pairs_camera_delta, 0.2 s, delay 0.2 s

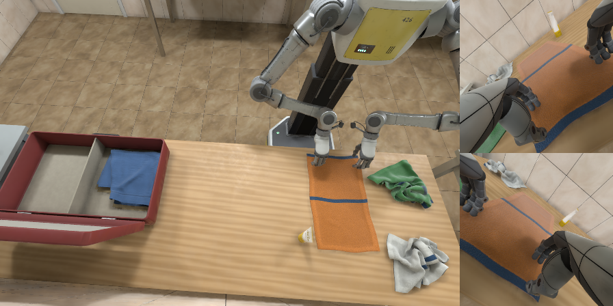R 457 24 1204, -1 46 89, -7 89 -46, 45, tips 14 21 135, 25 82 136, 7 81 136, -11 82 132. L 652 37 1199, -1 47 89, 7 -88 47, 45, tips 14 -21 134, 25 -81 135, 7 -81 135, -11 -82 131. Base. Camera 1117, 1 -45 -89

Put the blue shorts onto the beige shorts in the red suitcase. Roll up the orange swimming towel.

R: position x=+0 y=+1 z=+1 rotation rx=+0.0 ry=+0.1 rz=+0.0 thumb thumb_x=+0 thumb_y=+0 thumb_z=+0 index index_x=+0 index_y=-1 index_z=+0 ring ring_x=+0 ring_y=+0 ring_z=+0 | L: position x=+0 y=+0 z=+3 grip=-1 thumb thumb_x=-1 thumb_y=+0 thumb_z=+0 | base forward=+0 left=+0 turn_left=+0.0
